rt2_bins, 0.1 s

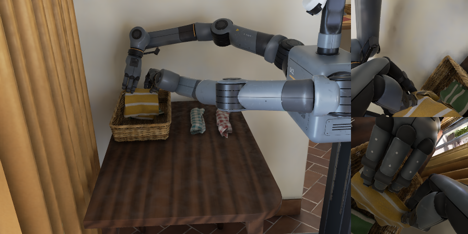R 704 -370 165, 33 -21 -92, 1 98 -22, 0, tips 17 37 124, 24 53 126, 6 52 126, -13 47 121. L 614 -370 163, 42 -51 -75, 1 83 -56, 0, tips 16 -38 124, 24 -55 125, 6 -53 127, -13 -48 121. Base. Camera 538 1063 648, -1 -92 -40, -100 3 -4

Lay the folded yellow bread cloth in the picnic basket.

0 129 129 123 126 129 128 255 128 128 128 128 128 128 128 128 128 128 128 128 128 129 123 128 128 128 255 128 128 128 128 128 128 128 128 128 128 128 128 128 128 128
